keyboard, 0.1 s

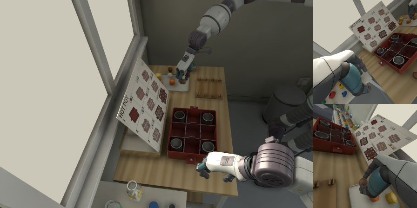R 100 833 940, -5 100 -4, -75 -7 -65, 13, tips 22 34 153, 24 80 155, 9 55 87. L 157 714 282, 0 100 0, 91 0 -42, 44, tips 21 -26 153, 30 -90 155, 6 -90 154. Base. Camera 928, -6 74 67, 100 9 0

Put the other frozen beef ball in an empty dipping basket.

R> d4 r9 s21 l1 x13 L> x1
